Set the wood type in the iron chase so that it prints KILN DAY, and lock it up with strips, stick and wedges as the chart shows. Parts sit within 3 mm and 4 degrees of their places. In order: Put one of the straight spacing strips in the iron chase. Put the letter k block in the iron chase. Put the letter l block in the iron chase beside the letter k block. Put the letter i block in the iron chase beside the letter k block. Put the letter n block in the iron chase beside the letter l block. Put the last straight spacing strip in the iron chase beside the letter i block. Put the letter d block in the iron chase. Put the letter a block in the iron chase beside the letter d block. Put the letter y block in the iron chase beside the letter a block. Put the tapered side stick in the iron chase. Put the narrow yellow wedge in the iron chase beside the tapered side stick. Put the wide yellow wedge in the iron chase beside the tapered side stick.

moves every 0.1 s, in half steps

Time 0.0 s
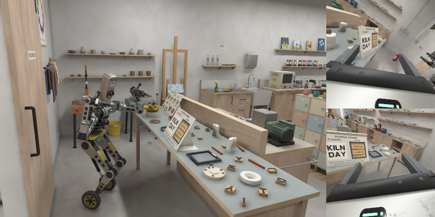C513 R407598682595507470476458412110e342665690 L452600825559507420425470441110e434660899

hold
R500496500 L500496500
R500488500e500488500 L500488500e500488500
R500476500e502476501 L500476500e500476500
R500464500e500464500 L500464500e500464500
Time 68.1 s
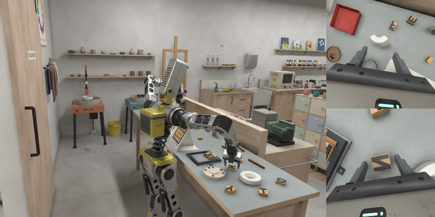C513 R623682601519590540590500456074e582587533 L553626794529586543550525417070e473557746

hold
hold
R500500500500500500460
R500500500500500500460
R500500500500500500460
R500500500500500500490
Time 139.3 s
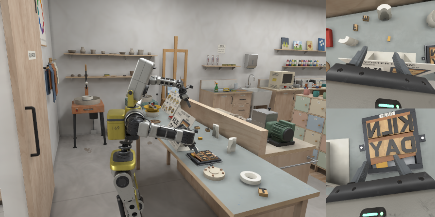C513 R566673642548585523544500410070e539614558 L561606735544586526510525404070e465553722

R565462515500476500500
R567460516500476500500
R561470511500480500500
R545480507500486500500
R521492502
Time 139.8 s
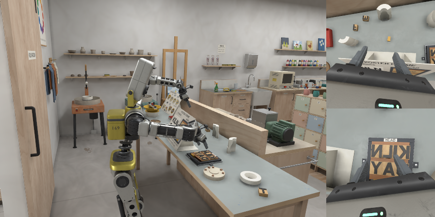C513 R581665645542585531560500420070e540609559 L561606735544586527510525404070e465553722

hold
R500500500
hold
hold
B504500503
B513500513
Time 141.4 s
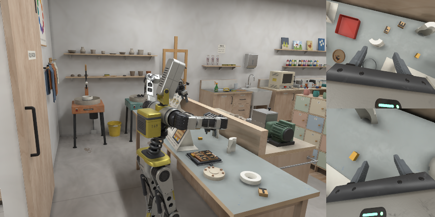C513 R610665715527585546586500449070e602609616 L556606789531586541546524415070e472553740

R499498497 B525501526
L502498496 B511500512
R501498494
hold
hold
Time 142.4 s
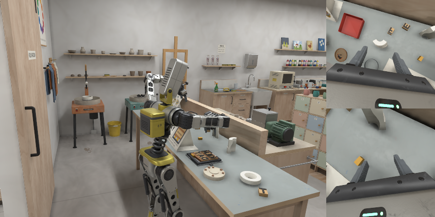C513 R610665721524585548589500454070e608610624 L555606793529586542549525416070e472552742

R459516539504470500500
R456520540503466499500
R455520537501462498500
R455520533500462500500
R459518530500462500500
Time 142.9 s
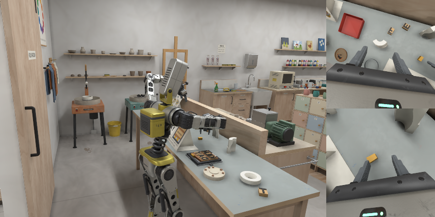C513 R597670732506584554599500488060e604614631 L555606793529586542549525416070e472552742

R462516527500464500500
R468516523500466500500
R475518517500470500500
R485516513500478500500
R492514508500486500500
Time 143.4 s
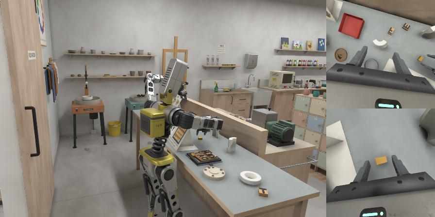C513 R591675737492584554599500514060e599618636 L555606793529586542549525416070e472552742

hold
R500502500501498498500
hold
R500500500500500500500
hold
R500504500
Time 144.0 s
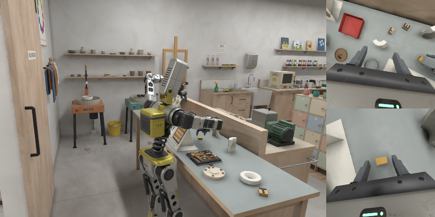C513 R591675737491584554599500516060e599618636 L555606793529586542549525416070e472553742

R500520504
R498536510
R498536510
R499524506
R501512503
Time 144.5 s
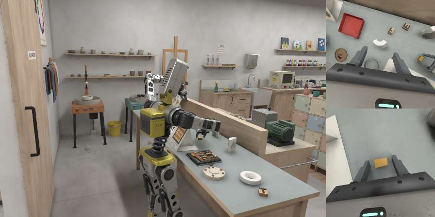C513 R590682739491584554599500516060e596622638 L555606793529586542549525416070e472553742

hold
R500500500
R500500500499502502460
R500500500499502502460
R500500500500500500460
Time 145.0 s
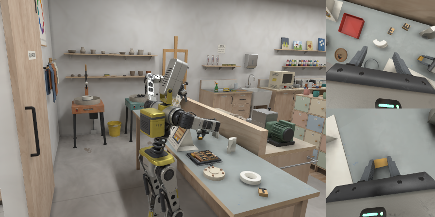C513 R590683739491584554599501515035e595622639 L555606793529586542549525416070e472553742

R500500500500500500490
R500494500500500500490
R500464500500500500490
R500438500
R500452500
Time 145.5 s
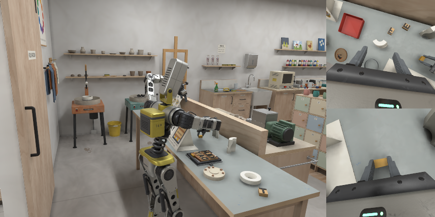C513 R590676739491584554599500515035e597619638 L555606793529586542549525416070e472553742

R500482500
hold
hold
hold
hold
R502488481501490494500
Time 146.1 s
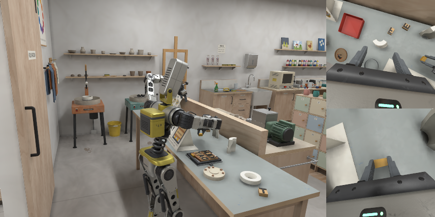C513 R590674739491584554599501515035e598618638 L555606793529586542549525416070e472553742

R502476460501480487500
R507476438503472484500
R507486424501468483500
R510490417499466482500
R509494414498466484500
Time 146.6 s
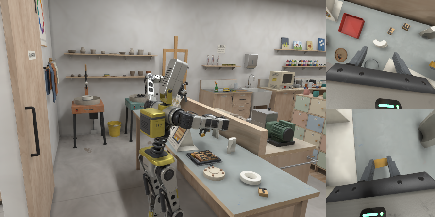C513 R592669723491584553591486539035e608614623 L555606793529586542549525416070e472553742

R509496414497466486500
R510496413496464485500
R508496412496462485500e520480428
R503496412495462487500
R499496412494464489500
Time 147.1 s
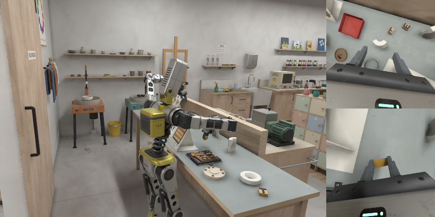C513 R594667700486587547571476566035e614610603 L555606793529586542549525416070e472552742

R497498411493464491500
R495498411492462492500
R491498411490462493500
R486500413489462495500
R481502413490462498500
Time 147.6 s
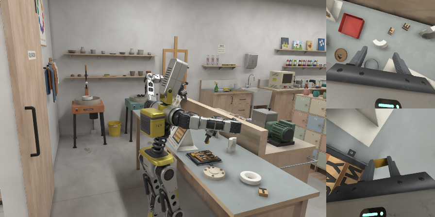C513 R593667678480591536546476585035e615607586 L555606793529586542549525416070e472552742

R477502413489462500500
R473502416488462502500
R472502418488462503500
R470504419489462504500
R467506420489464506500e491492466
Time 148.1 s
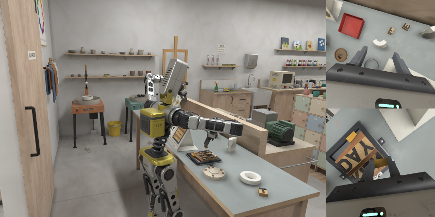C513 R586667654469594517511485598035e613606573 L555606793529586542549525416070e472552742

R464506423488464508500
R463506425487464510500
R462508427487466514500
R461510429487466514500
R462512431487468514500
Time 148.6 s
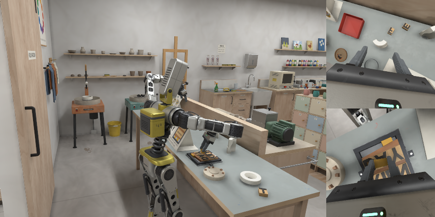C513 R577669636459591498483495598035e610606566 L555606793529586542549525416070e472552742

R464514438489470515500
R470514450489476515500
R478514464493482512500
R487514479494488508500
R495510491
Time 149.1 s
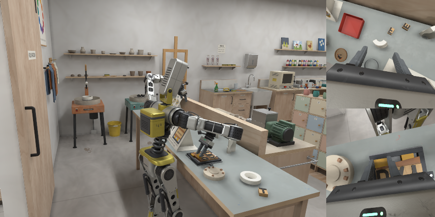C513 R569673622451584479461500592035e609609565 L555606793529586542549525416070e472552742

R498504499499498502500
R500500500
hold
R500502500
R501514503
R501526503
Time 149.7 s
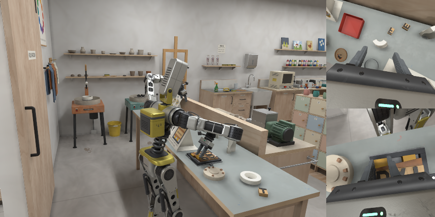C513 R569674622450584478460500592035e610610565 L555606793529586542549525416070e472552742

R500528500e502504510
R500524500e502504510
R498522506501500498500
R497524512
R493522521
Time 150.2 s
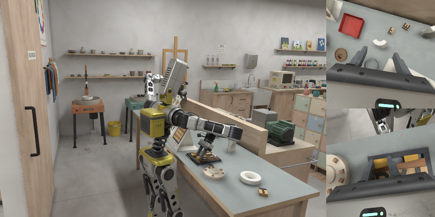C513 R568678622450584477459501591035e610611567 L555606793529586542549525416070e472553742

R492520529
R493518532
R497516527
R500516520
hold
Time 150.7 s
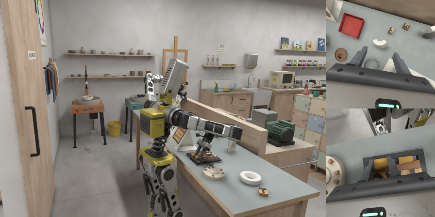C513 R566678625450583476459501591035e612612572 L555606793529586542549525416070e472553742

hold
R502490505
R500468500
R496468494
hold
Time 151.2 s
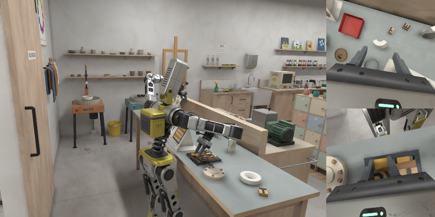C513 R566674625451584479460500592035e611610570 L555606793529586542549525416070e472553742

hold
hold
R505504493493500517500
R511508485486500531500
R514508482484500537500
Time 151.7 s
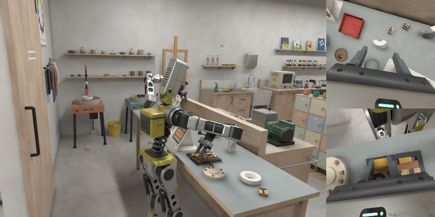C513 R567674624441577475460500592035e611612570 L555606793529586542549525416070e472553742

R511508485484500532500
R506512492489500519500
R502516496
R501520498
R500522500
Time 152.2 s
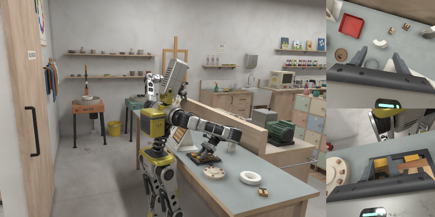C513 R569678622430565469460501592035e611616572 L555606793529586542549525416070e472553742

R498516506
R494510513e504504517
R492506518e506500522
R491502520
R492500518
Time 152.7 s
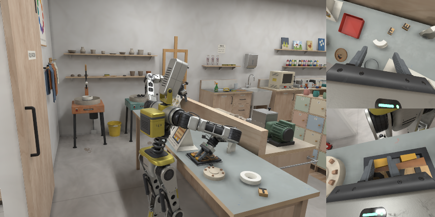C513 R567680625431565469460501592035e612617576 L555606793529586542549525416070e472552742

R496500514
hold
R499500502
hold
hold
R500500500499500502510
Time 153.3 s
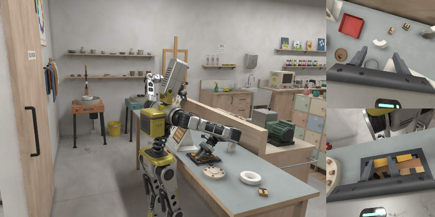C513 R566680627431565469460501592035e612617577 L555606793529586542549525416070e472552742

R500500500499500502506
hold
hold
R500496500
R500478500
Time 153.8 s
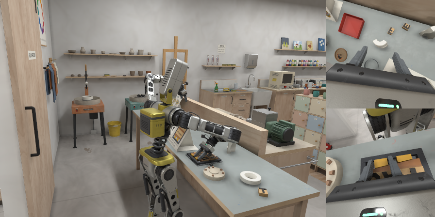C513 R566680627430564469460501592041e612617577 L555606793529586542549525416070e472552742

R500456500501500498540
R502446501507500490540
R502444501511500481540
R502436501514500473536
R502428501517502470500
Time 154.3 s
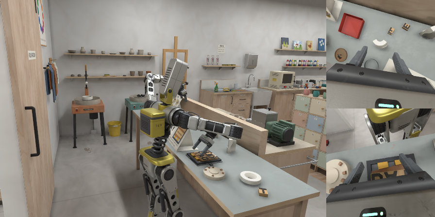C513 R567666627439575474460499592110e612609572 L555606793529586542549525416070e472552742

R504426500518502469500
R508426501519502467500e491446470 Le498500499
R513426506520502469500
R514428508519502471500
R510438507517502475500
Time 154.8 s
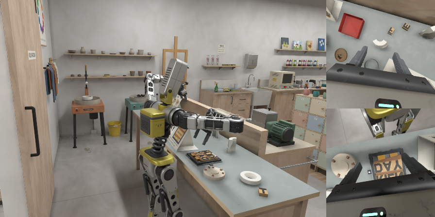C513 R569646628464593491461494592110e610596564 L555606793529586542549525416070e472553742

R503450508514502478500
R500472504507500488500
R499490502503500497500
hold
R500502500500500500500
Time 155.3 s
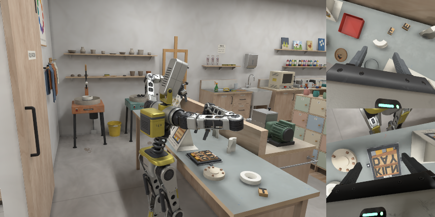C513 R570639629473596498461491592110e609593562 L555606793529586542549525416070e472552742

hold
hold
R500500500
hold
hold
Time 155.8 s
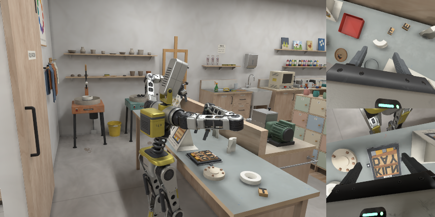C513 R570640629473596497461492592110e609593563 L555606793529586542549525416070e472552742

hold
hold
hold
hold
hold
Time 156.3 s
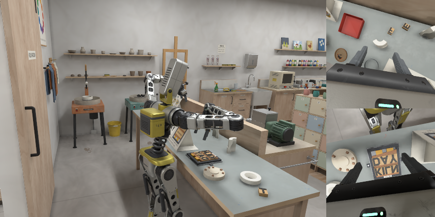C513 R570640629473596498461492592110e609593563 L555606793529586542549525416070e472552742

done
